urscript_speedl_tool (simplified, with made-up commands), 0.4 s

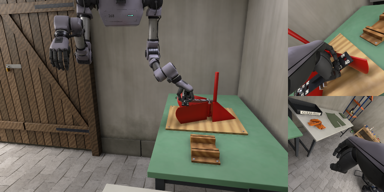R -367 121 905, 0 100 0, 15 0 -99, 27, tips 15 26 125, 22 68 126, 5 68 125, -13 68 121, -33 69 109. L 245 386 1122, 0 100 1, -96 0 27, 5, tips 16 -32 108, 22 -58 109, 5 -45 63, -12 -43 55, -28 -40 50. Base. Camera 516, -1 29 96, 100 3 0

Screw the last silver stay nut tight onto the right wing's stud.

right: speedl(in_tool([0.000, 0.000, 0.000, 0.00, 0.00, 0.00]), a=5)
right: rq_move(182)
right: set_thumb([0.000, 0.000, 0.000])
right: set_index([0.000, 0.000, 0.000])
right: set_middle([0.000, 0.000, 0.000])
right: set_ring([0.000, 0.000, 0.000])
right: set_little([0.000, 0.000, 0.000])
left: speedl(in_tool([0.005, -0.004, -0.001, -0.01, -0.02, 2.02]), a=5)
left: rq_move(255)
left: set_thumb([0.000, 0.000, 0.000])
left: set_index([0.000, 0.000, 0.000])
left: set_middle([0.000, 0.000, 0.000])
left: set_ring([0.000, 0.000, 0.000])
left: set_little([0.000, 0.000, 0.000])
set_base([0.000, 0.000, 0.000])
